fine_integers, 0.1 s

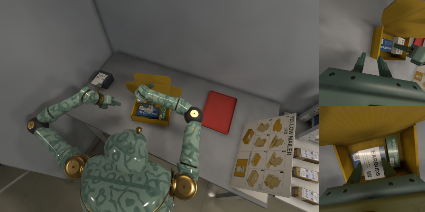R 587 15 113, 24 -1 -97, 0 -100 1, 54. L 529 208 167, 33 -42 -85, -8 -90 42, 35. Base. Camera 57 -181 1029, 50 12 -86, 17 -98 -4
58674,1516,11339,31073,-38,3782,5408,52941,20821,16655,26575,-17,4739,3485,0,0,0

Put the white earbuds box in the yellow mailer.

58675,1447,7874,31098,-26,3810,5175,52946,20824,16651,26572,-17,4738,3485,3,16,-4
